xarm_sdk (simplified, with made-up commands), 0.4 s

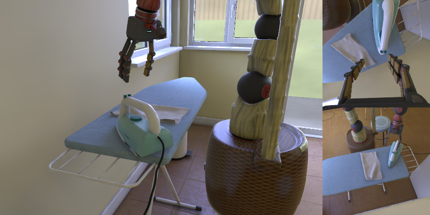R 415 254 1096, 29 -17 -94, 50 87 -1, 80. Camera 75 984 1254, 31 -89 -33, -95 -32 0
arm.set_servo_cartesian([414.6, 254.1, 1096.4, -179.7, 19.4, 150.3])
arm.set_gripper_position(513)

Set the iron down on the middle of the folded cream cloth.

arm.set_servo_cartesian([365.9, 323.9, 1091.9, -179.7, 18.3, 145.5])
